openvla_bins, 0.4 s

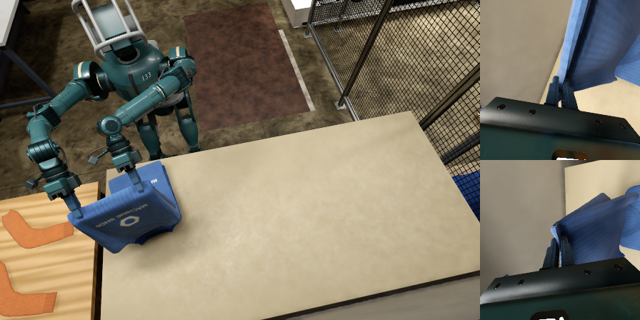R -507 165 809, 33 91 26, -23 -19 95, 6. L -327 87 839, 35 90 26, -23 -19 95, 7. Base. Camera 2015, -5 -44 -90

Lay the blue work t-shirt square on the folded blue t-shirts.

128 128 128 128 128 128 13 128 128 128 128 128 128 15 125 117 127
